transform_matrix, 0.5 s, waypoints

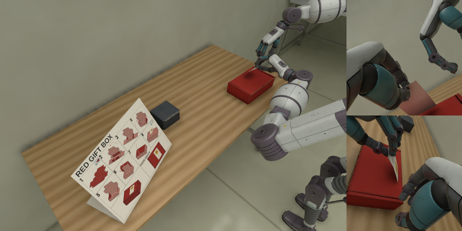R 712 -161 933, 0 0 -100, 37 93 0, 26, tips 21 35 153, 30 81 155, 5 81 154. L 662 -21 944, 79 -1 -62, -62 1 -79, 0, tips 22 -53 151, 29 -68 153, 6 -68 153. Base. Camera 144 1055 1697, 54 -43 -72, -65 -76 -4
right matrix: -0.931 0.366 -0.003 0.712 0.366 0.931 0.002 -0.161 0.003 0.001 -1.000 0.933; gripper: 0.026; thumb: 0.021 0.035 0.153; index: 0.030 0.081 0.155; middle: 0.005 0.081 0.154
left matrix: -0.012 -0.618 0.786 0.662 -1.000 0.007 -0.010 -0.021 0.001 -0.786 -0.618 0.944; gripper: 0.000; thumb: 0.022 -0.053 0.151; index: 0.029 -0.068 0.153; middle: 0.006 -0.068 0.153
base: 0.000 0.000 0.000

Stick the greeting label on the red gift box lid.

right matrix: -0.934 0.358 -0.003 0.714 0.358 0.934 0.002 -0.138 0.004 0.000 -1.000 0.928; thumb: 0.021 0.034 0.153; middle: 0.005 0.080 0.154
left matrix: -0.012 -0.571 0.821 0.651 -1.000 0.005 -0.011 -0.021 0.002 -0.821 -0.571 0.926; thumb: 0.023 -0.065 0.147; index: 0.029 -0.055 0.148; middle: 0.007 -0.062 0.149
